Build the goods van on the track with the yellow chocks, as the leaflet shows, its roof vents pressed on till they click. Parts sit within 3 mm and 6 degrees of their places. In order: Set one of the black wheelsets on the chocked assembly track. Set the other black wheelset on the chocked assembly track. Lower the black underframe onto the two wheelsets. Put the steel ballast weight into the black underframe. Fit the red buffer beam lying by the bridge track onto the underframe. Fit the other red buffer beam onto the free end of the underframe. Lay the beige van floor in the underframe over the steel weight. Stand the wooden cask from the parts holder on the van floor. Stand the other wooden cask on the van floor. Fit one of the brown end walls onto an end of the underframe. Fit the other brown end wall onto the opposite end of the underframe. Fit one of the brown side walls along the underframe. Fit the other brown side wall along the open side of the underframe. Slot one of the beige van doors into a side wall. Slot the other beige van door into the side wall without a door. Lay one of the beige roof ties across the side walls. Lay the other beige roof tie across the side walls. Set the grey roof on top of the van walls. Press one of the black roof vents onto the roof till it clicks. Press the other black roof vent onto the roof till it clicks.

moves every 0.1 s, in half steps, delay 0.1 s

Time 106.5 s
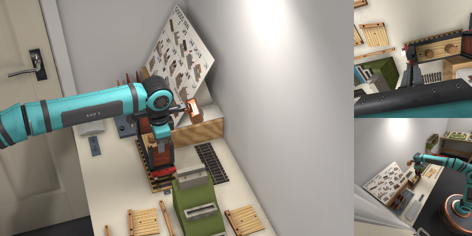C541 R476773521499600500472500596004

R497496501
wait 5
R497500501
R497504498
R497506498
R497508498
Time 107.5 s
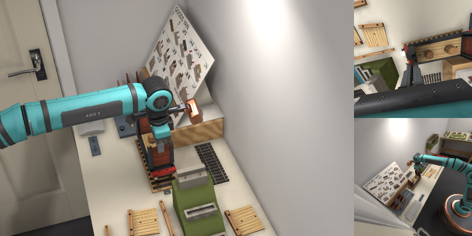C541 R475774521499600500472500596004

R497508501
R497508501
R497508501
R498510499
R498510499
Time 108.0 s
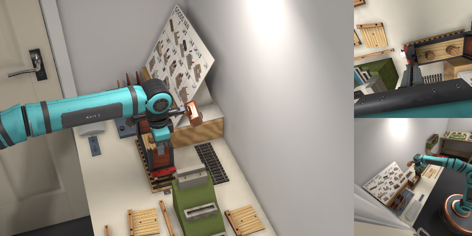C541 R475777521500600500472500596004

R498510499
R497506501
hold
hold
hold
R498498499500500500514
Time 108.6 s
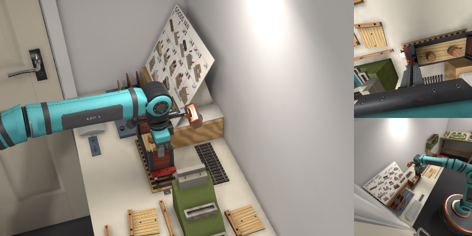C541 R475778521500600500472500596004

hold
hold
hold
R497492501
R497474501
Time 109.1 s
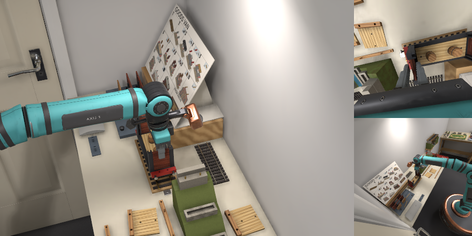C541 R475778521500600500472500596018

R494452506501502498500
R485438524500510500500
R471440548500522500500
R455462581500534500500
R443484604500544500500
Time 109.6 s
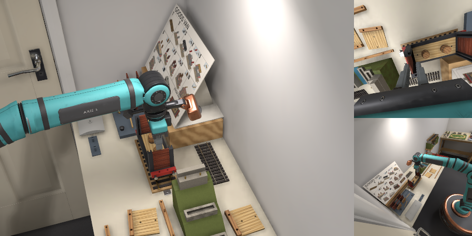C541 R472768527500600500480500598018

R434500617500550500500
R434504621500552500505
R438504622500552500500
R443502622500552500500
R447504623500552500500
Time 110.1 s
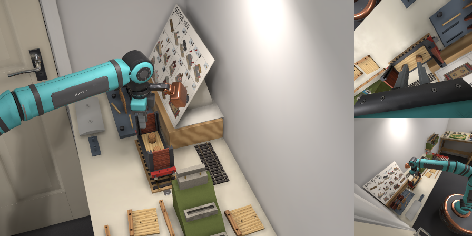C541 R458768553500600500520500598023

R450504625502552501500
R457504627502552501500
R463502628502552501500
R466504630500552500500
R470502631500552500500
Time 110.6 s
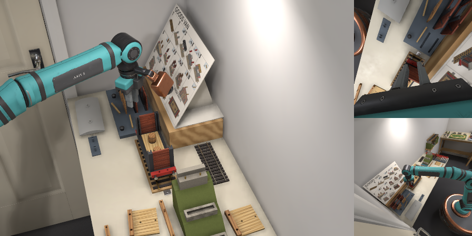C541 R448769583500600500558500582023

R475504631503552499500
R480504630503552499500
R485504631502552501500
R488508630502552501500
R491526621502548501500
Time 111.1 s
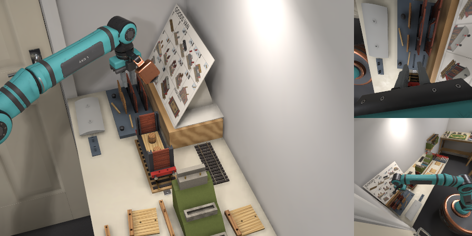C541 R444771614500600500586500551023

R491542603500540500500
R493556567500526500500
R497556534502514501500
R498536506
hold
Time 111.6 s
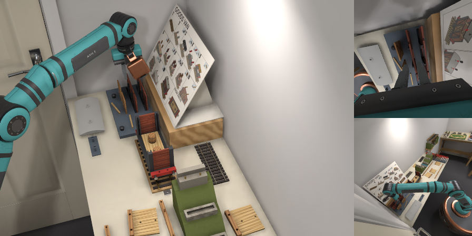C541 R442782632500600500596500528023

R498500499
hold
hold
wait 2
R500496496
R502496494
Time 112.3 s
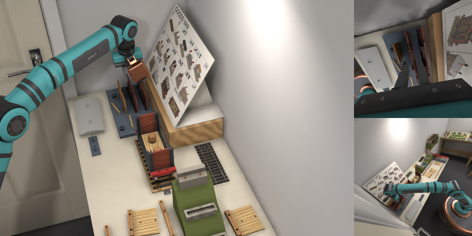C541 R442783632500600500596500528023

hold
hold
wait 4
R498512496
R498526496
R498538496
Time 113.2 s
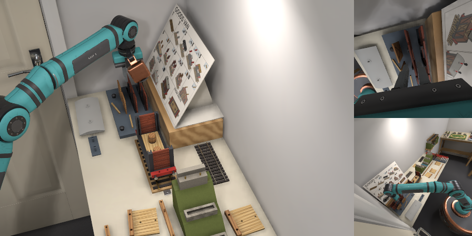C541 R442784631500600500596500528023

R498536496
R498532496
R499524497
R499512497
hold
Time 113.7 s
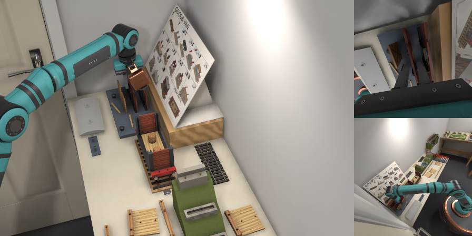C541 R442792631500600500596500528023

hold
R499496497498500499477
hold
hold
hold
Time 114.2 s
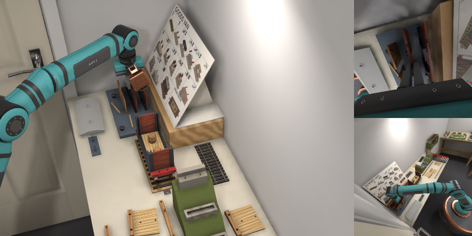C541 R442793631500600499596500528004

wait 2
R499472497
R499444497
R499406494
R500384488
R504370472
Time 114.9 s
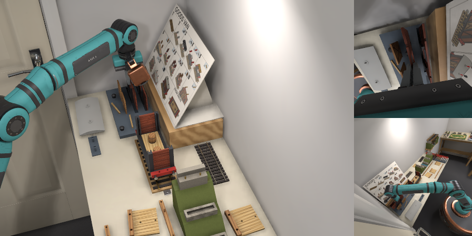C541 R442782631500600499596500528004

R510370452
R515382424
R518400402
R521426383
R524448370
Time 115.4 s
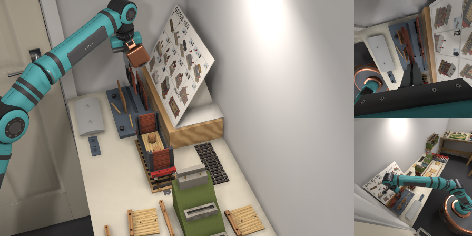C541 R445756617500600500596500529004

R527468363
R526478360500502500500
R527482358
R526482360
R529484359
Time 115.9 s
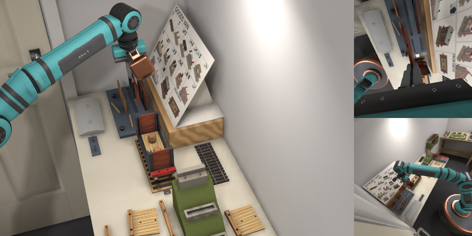C541 R452749586500600500596500528004

R528484361
R528484361
R525484361
R525494369
R521506383
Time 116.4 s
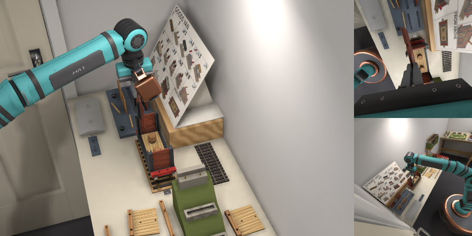C541 R458747554500600500596500528004

R514526423
R505538463
R500530493
R497512501
R497498501
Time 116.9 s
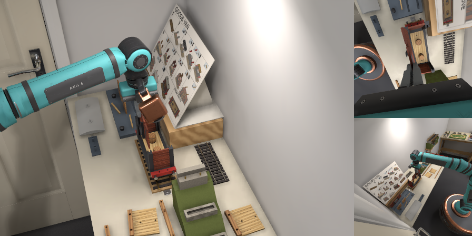C541 R461753541500600500596500528004

hold
hold
hold
hold
R497498501
hold
R497498501
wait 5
R498500499
R498504499
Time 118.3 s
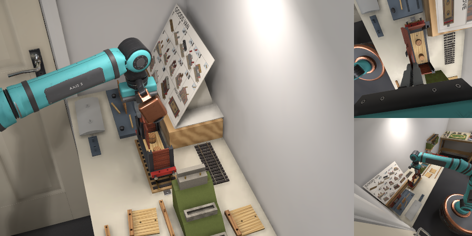C541 R461753541500600500596500528004

R498508499
R496510500
R496510500
R498510499
R498510499
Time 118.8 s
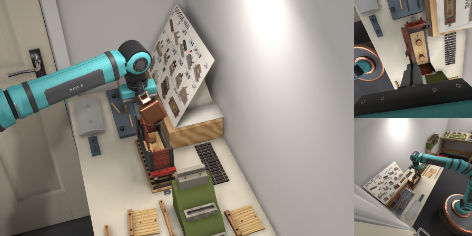C541 R460755541500600500596500528004

R498510499
R498508499
hold
hold
hold
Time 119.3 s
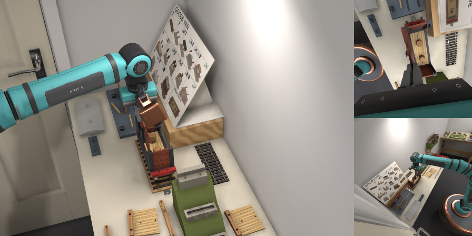C541 R460758541500600500596500528004

hold
R498512499
R498528499
R498542499
R498544499
R497546501
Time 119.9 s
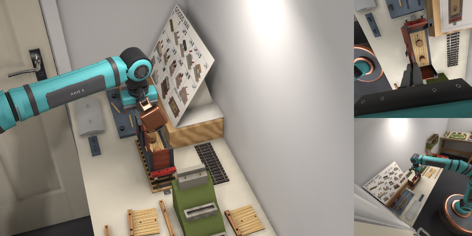C541 R460763541500600500596500528004

R497544501
R498544499
R498540499
R498534499
R498524499
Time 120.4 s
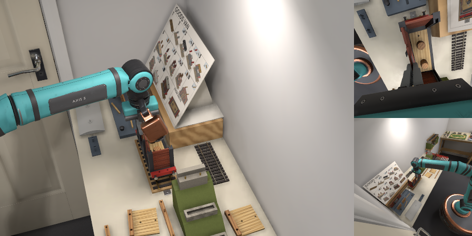C541 R460774541500600500596500528004

R498512499
hold
hold
R498498499
R498498499502500501514
hold
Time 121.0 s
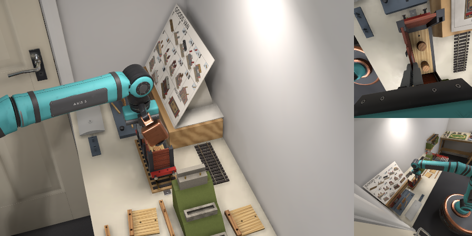C541 R460776541500600500596500528004

hold
hold
R497486501
R497464501
R496448521
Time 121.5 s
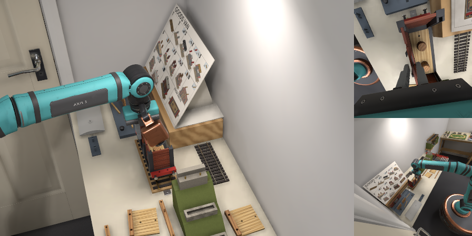C541 R460776541499600500596500528018

R494448553
R491464592
R489484617
R487498627
R487504632
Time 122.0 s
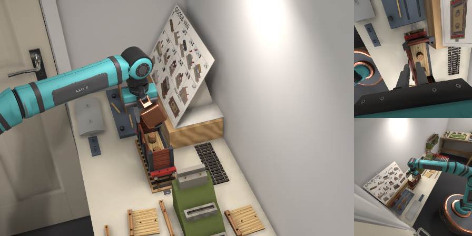C541 R459767558500600500596500528018

R485504631501500498505
R485504631
R486506629
R488506630
R489506631
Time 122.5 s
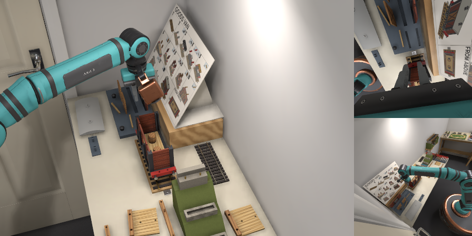C541 R456769589500600500596500528023

R487504632
R488504630
R488504630
R488516623
R489534614
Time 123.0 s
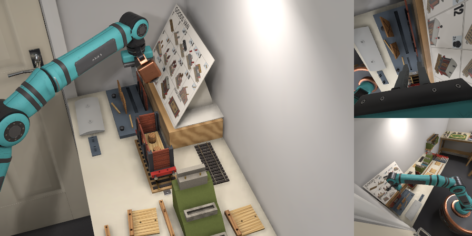C541 R454771619501600500596500528023

R493552586
R495560552
R498550518
hold
hold
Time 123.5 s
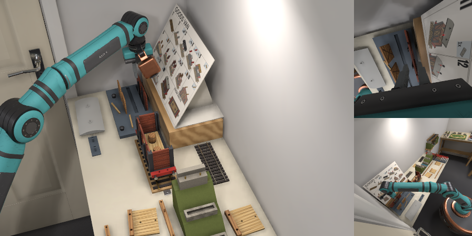C541 R452783635500600500596500528023

R498498499
R498498499
hold
hold
hold
hold
